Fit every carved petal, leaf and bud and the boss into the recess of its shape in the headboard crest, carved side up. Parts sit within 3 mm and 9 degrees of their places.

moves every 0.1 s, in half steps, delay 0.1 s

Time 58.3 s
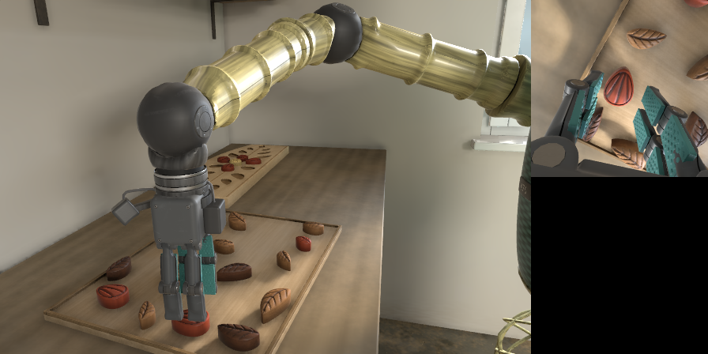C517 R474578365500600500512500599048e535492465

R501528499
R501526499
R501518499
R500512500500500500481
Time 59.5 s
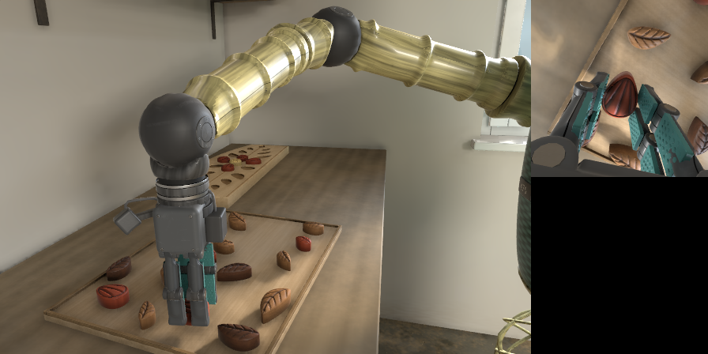C517 R474580366500600500510500599036e535494465

R505452598500506500500
R507476623500508500500
R506492635499510499500e528486620
R508498636500514497500e531492614
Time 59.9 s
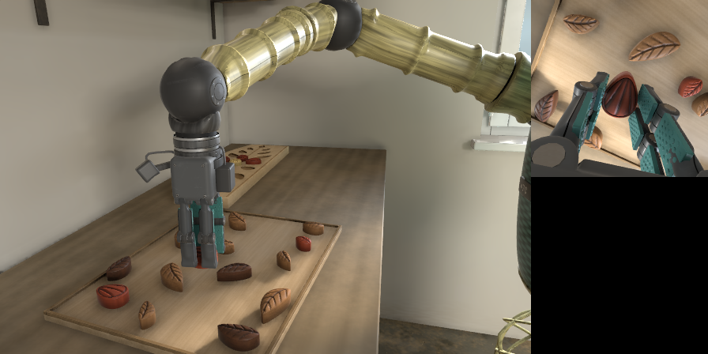C517 R475571389499600500515500599036e539486483

R508500633501516499500e535494607
R508500633501516499500
R508500636501518499500
R506500635501518499500
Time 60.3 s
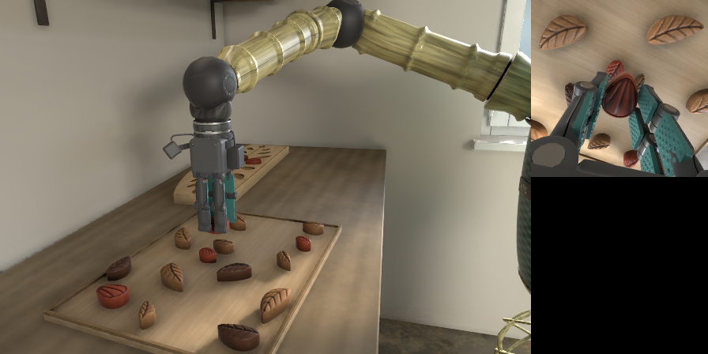C517 R477571419500600500526500596036e547484508

R508500633501518499500
R508500633501518499500
R508500636500518500500
R506498635500516500500
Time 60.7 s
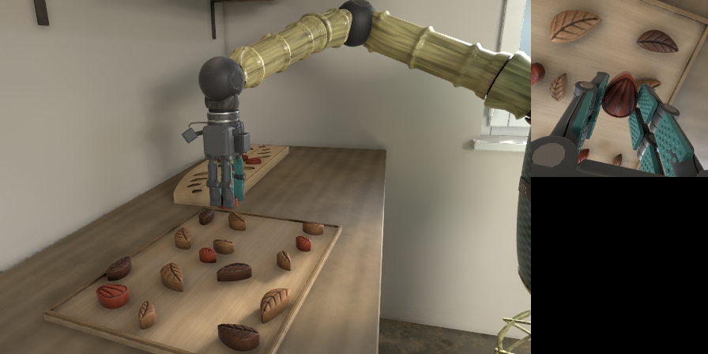C517 R479571449500600500540500592036e559483529

R508500633501516499500e559510576
R507500632501518499500e558514572
R507500632501518499500e561510567
R508498633501518499500e561510561
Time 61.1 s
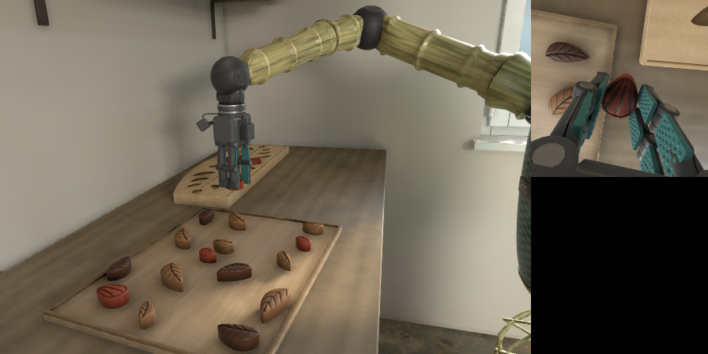C517 R480571479500600499551501586036e573485547

R508498630501516501500e559512557
R507498632501516501500e558514552
R507498632501518499500
R507500632501518499500
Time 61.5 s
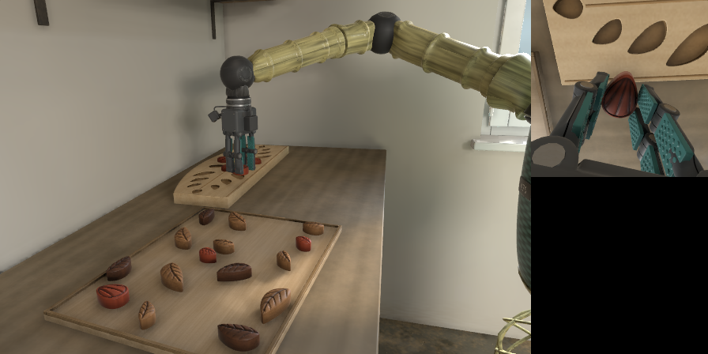C517 R482571509500600499562501578036e586488560

R507500632503516500500
R507502629501514501500
R507508620500512500500
R506516605500510500500
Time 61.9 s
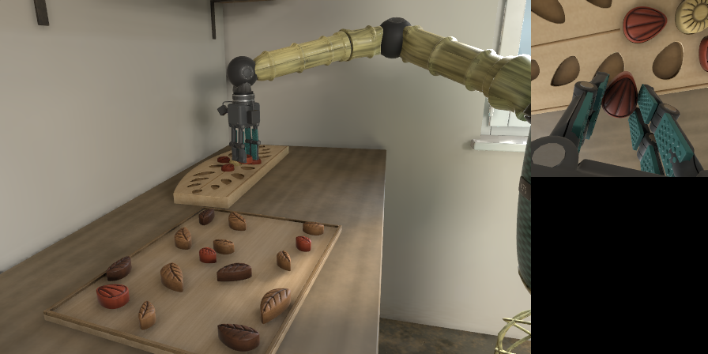C517 R484572538500600499571501570036e597491569

R502516575503508500500
R502514545
R501508518
R500502503
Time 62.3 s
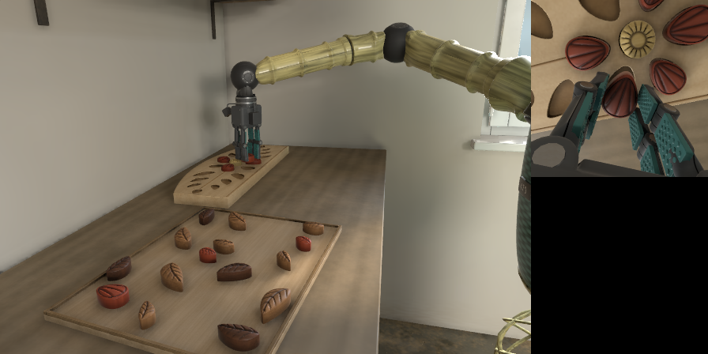C517 R485575553500600500574500567036e601495572

hold
hold
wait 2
R499498496
hold
